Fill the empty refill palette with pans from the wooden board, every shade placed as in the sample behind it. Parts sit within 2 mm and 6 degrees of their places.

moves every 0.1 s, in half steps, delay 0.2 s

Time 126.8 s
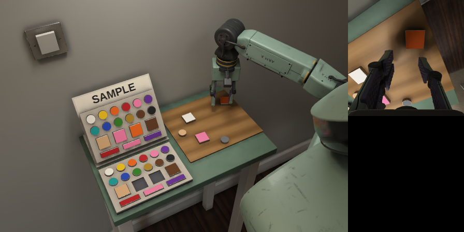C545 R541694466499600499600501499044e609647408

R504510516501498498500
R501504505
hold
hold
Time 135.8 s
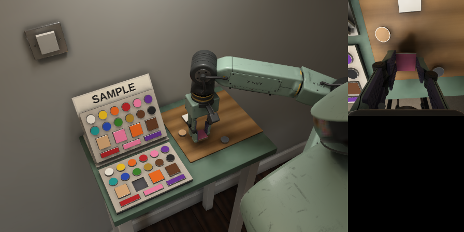C545 R518694425500600500592500540035e605646410

R422494423499496502500
R416498417499496502500
R415500419499496502500
R414500416500494500500
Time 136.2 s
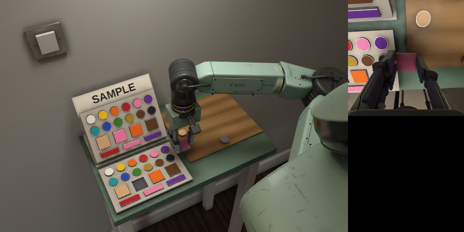C545 R502692410500600500591500542035e591642416

R414500416
R421504425499496502500
R432510433
R446514449499496502500
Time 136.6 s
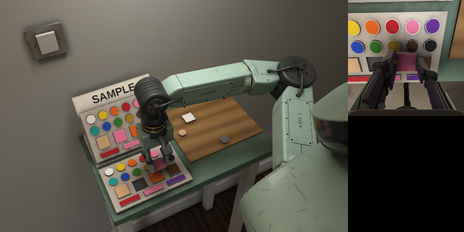C545 R484692393501600500589499545035e569638421

R464514466
R480512482
R492506493
hold
